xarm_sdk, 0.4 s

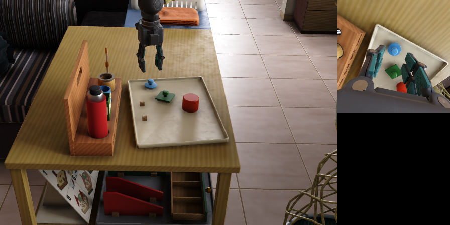R 813 -183 102, -1 3 -100, -87 -50 -1, 50. Camera 502 1185 838, 14 -82 -56, -98 -19 3
arm.set_servo_cartesian([812.6, -182.9, 102.4, -179.5, 1.8, -60.2])
arm.set_gripper_position(377)

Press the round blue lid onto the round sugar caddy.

arm.set_servo_cartesian([811.2, -183.6, 76.9, -179.8, 0.1, -59.9])
